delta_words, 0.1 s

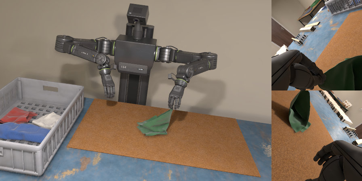R -80 689 1421, 0 100 0, 48 0 -88, 40, tips 13 13 105, 18 66 105, 3 66 105, -10 66 102, -23 68 92. L 251 649 1262, -3 100 -8, 45 9 89, 0, tips 13 -37 105, 21 -38 104, 6 -41 107, -11 -38 103, -24 -40 92. Base. Camera 807, 4 41 91, 99 -10 0

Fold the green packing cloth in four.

R right 3 up 1 near 2 tipright 2 open 4t500497499i500503500m500503500r500503500l500503500 L left 2 up 5 tipaway 0t501481492i495509495m498508496r500500500l500500500 B500500500
